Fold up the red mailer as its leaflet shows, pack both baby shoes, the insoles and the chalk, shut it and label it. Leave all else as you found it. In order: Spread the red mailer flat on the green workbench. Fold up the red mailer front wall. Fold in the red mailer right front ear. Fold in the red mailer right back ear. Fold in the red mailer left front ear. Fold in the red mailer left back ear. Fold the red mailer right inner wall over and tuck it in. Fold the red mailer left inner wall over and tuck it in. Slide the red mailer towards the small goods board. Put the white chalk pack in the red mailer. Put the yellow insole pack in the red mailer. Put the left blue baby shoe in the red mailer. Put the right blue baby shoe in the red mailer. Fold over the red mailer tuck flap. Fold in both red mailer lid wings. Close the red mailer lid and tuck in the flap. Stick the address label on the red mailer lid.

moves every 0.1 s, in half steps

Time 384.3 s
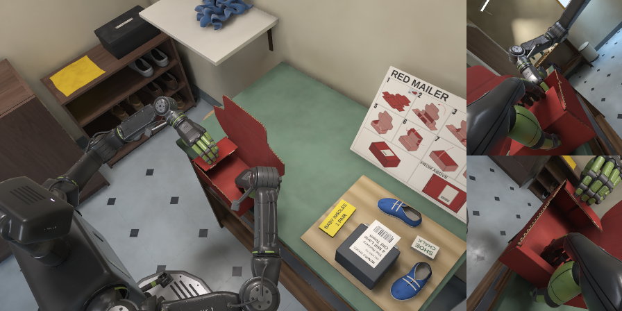C553 R472752397511599500434508575051t515514624i521580626m504581625r487581621l473583610e478720309 L437737430541587471451548573070t516492626i521409626m504405625r487409622l473411609e341734449

Ri500503500 L508512497529494524500t500493499i500506500m500504500r500503500l499499500
L510514498528494523500t500492499i500507500m500504500r500503500l499501500
L510516498529494521500t500491499i500509500m500505500r500505500l500503500
L508520497529494521500t500488498i500511499m500508499r500507500l500507500
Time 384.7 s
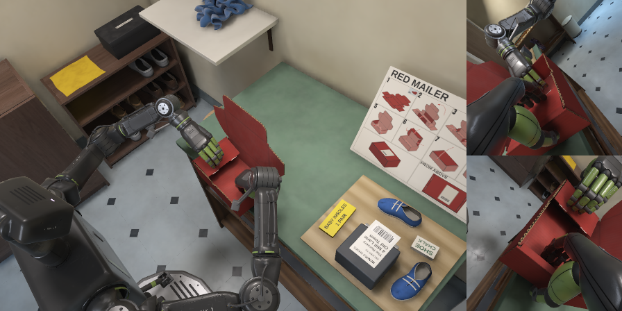C553 R472752397511599499434508575051t515514624i521580626m504581625r487581621l473583610e478720309 L438740431527596490442525577059t516486625i521413626m504410625r487412622l473411609e346726451

Ri501503500 L507526501526494521500t500488498i500512499m500509499r500508500l500507500
L507532504521496519500t500493499i500509500m500507500r500508500l500508500
L504532504515498513500i500507500m500506500r500508500l500507500
L500530506512498508500t500494499i500506500m500505500r500507500l500506500e503498500
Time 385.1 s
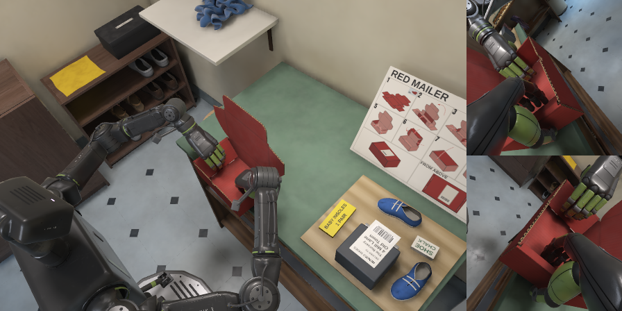C553 R472753397511599499434508575052t515514624i521581625m504581625r487581621l473583610e478720309 L439746432512599509437500578042t516479624i521424625m504420625r487423622l473422609e350723450

L499520507507498504500t500493499i500506500m500505500r500506500l500505500e499496501
L497512506504500504500t500493499i500506500m500505500r500505500l500504500
L497508506504500504500t501493499i500506499m500505500r500504500l500504500
L496506504504498504500t501492499i500507499m500505500r500504500l500504500
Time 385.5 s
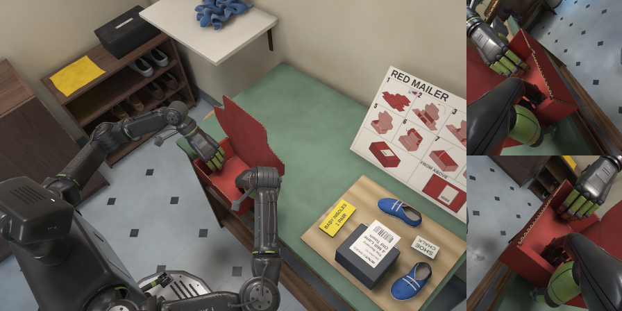C553 R472753397511599499434508575052t515514624i521581625m504581625r487581621l473583610e478720309 L438750433509599514436495577029t516472623i521429625m504427625r488430622l473427609e350722450

Ri500502500 L496504504500500500500t501492498i500507499m500505500r500504500l500504500
L497502506496502496500t501491498i499508499m500504500r500504500l500504500
Ri500501501 L496500507493502493500t501491497i499510498m500504499r500503499l500504500
L495500509490502491500t501490498i499511498m500505499r500504499
